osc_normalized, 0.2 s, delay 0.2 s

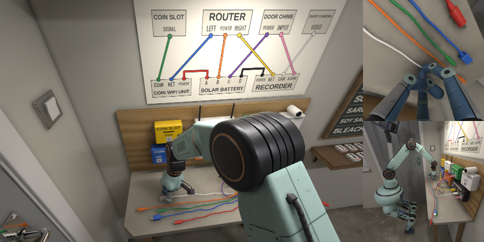R 472 196 776, -3 15 -99, -22 96 16, 12, tips 0 28 102, 7 1 145, -7 1 144. Base. Head -8 34. Camera 69 198 1428, 82 -11 -56, -13 -99 0

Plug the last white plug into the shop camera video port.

[0.000, 0.000, 0.000, 0.000, 0.000, 0.000, 0.72, 0.000, 0.000, 0.000, -0.015, 0.019, -0.007, 0.019, 0.016, -0.010, 0.000, 0.000, 0.000, 0.000, 0.000]
